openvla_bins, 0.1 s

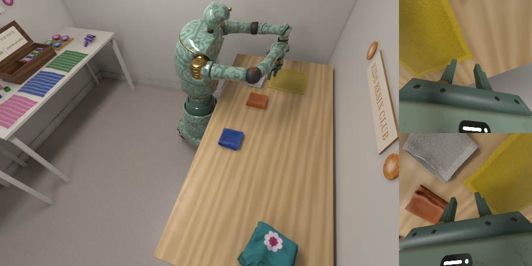R 494 -385 1483, 8 59 80, 83 -49 28, 43. L 584 -552 1602, 8 60 80, -51 -66 55, 41. Base. Camera 1894, -8 -60 -80

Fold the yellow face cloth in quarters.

129 127 130 127 127 126 99 129 128 130 129 132 134 95 128 128 128
